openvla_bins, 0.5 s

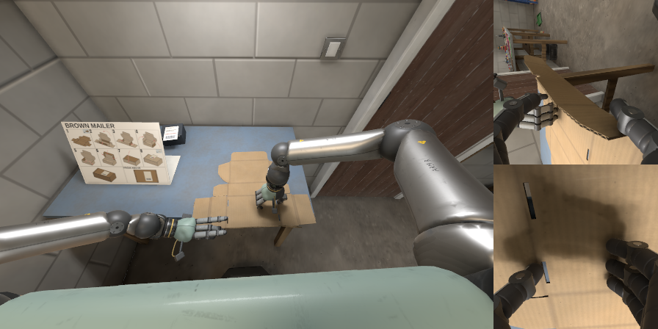R 103 169 742, -1 59 80, -100 2 -3, 65, tips 0 -44 144, 23 39 145, 0 39 146, -23 41 146. L -116 259 616, 86 29 41, -50 54 67, 73, tips 0 46 145, 23 -103 129, 0 -45 147, -23 -102 130. Base. Head -3 52. Camera 707, 0 -62 -79

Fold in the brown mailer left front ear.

128 128 128 128 128 128 137 128 129 129 128 130 129 128 130 129 128 128 128 135 87 146 128 128 128 147 128 128 129 128 128 128 128 128 128 128 128 128 128 128 128 128 128
